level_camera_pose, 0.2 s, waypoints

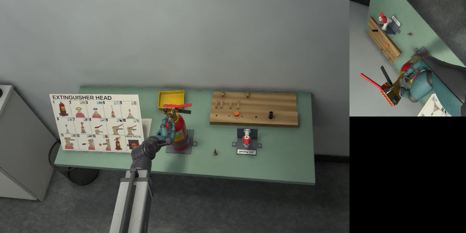R -222 1290 817, 15 1 99, 28 96 -5, 29, tips 15 26 122, 24 70 123, 6 70 123, -8 29 64, -18 31 57. Base. Camera 1557, -13 83 54, 99 15 0
R445823454515501599528596495029t500500500i500500500m500500500r500500500l500500500 B500500500

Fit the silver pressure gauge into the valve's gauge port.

R444823452514500599553585492041t500492499i500506500m500506500r499500504l500500504
